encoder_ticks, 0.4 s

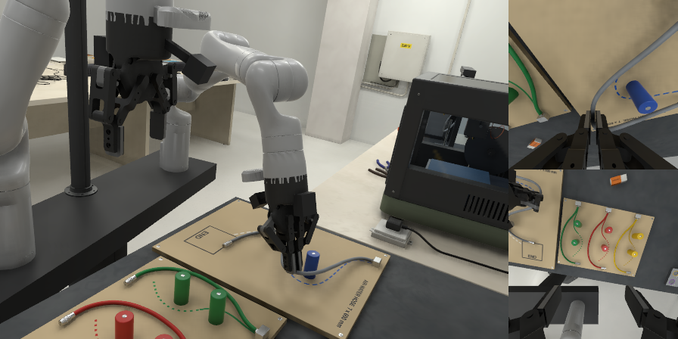R joints 41 21 81 87 -21 90 -141, 435 -429 293, 0 0 -100, 0 -100 0, 85. L joints 46 68 -5 25 10 68 163, 628 -241 69, 29 -18 -94, 54 84 0, 6. Camera 729 -847 447, -28 90 -34, 93 34 12
2515,2293,2971,3033,1807,3070,449,85,2572,2822,1992,2329,2167,2826,3903,6

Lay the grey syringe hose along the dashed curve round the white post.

2513,2293,2970,3033,1806,3071,450,85,2565,2755,2001,2562,2173,2648,3881,17
